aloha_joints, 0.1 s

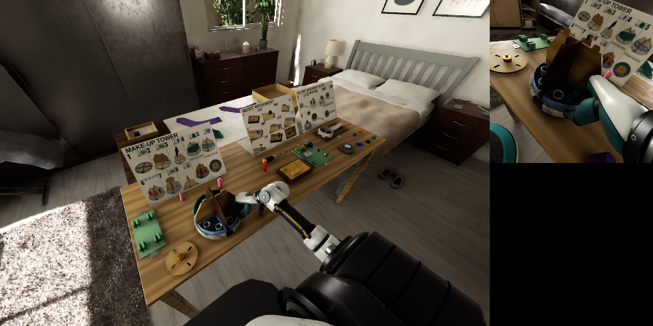R joints -6 30 105 61 -59 -16, 410 -256 54, -2 36 -93, 92 38 12, 6, tips 15 32 125, 15 62 125, 7 43 74, -10 41 66, -22 40 59. Torso joints 433. Base. Head -34 43. Camera 60 -51 741, 60 -41 -68, -56 -83 0
[-0.102, 0.531, 1.834, 1.070, -1.036, -0.286, 0.06, 0.015, 0.032, 0.125, 0.015, 0.062, 0.125, 0.007, 0.043, 0.074, -0.010, 0.041, 0.066, -0.022, 0.040, 0.059, 0.433, 0.000, 0.000, 0.000, -0.600, 0.749]

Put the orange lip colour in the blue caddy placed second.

[-0.150, 0.588, 1.908, 1.030, -0.976, -0.119, 0.26, 0.015, 0.018, 0.125, 0.015, 0.075, 0.125, 0.007, 0.043, 0.074, -0.010, 0.041, 0.066, -0.022, 0.040, 0.059, 0.433, 0.000, 0.000, 0.000, -0.600, 0.750]
